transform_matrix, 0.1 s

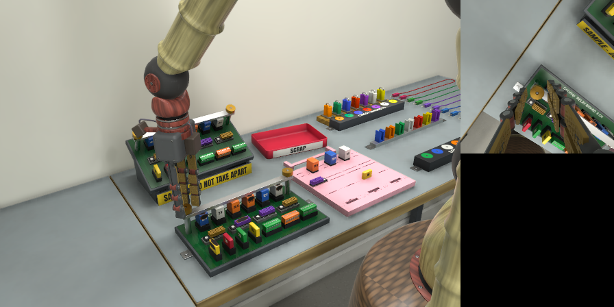R 528 228 97, -1 -1 -100, 62 -78 0, 38. Base. Camera -160 514 589, 77 -45 -46, -53 -84 -6
matrix: 0.784 0.620 -0.007 0.528 0.620 -0.784 -0.009 0.228 -0.011 0.003 -1.000 0.097; gripper: 0.038
base: 0.000 0.000 0.000

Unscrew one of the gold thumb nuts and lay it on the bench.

gripper: 0.014
